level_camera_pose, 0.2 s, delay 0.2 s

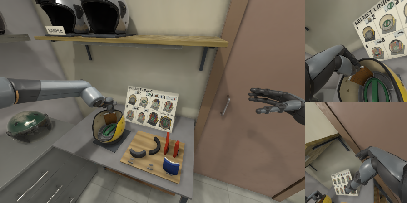R 384 227 348, -87 23 44, 43 -11 90, 96, tips 17 -13 122, 29 106 123, 6 107 125, -18 107 121. L -260 443 561, -1 99 13, 7 13 -99, 0, tips 17 -44 122, 24 -52 125, 6 -44 120, -13 -42 58. Base. Camera 613, 0 55 83, 100 0 0
R596557337413523544543489590096t500500500i500500500m500500500r500500500 L435611390499599513507513401000t500500500i500500500m500500500r500500500 B500500500

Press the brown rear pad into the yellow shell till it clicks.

R596557338413523544543490590096 L434615391499599512507512401000t501499499i500505498m500498502r500500503
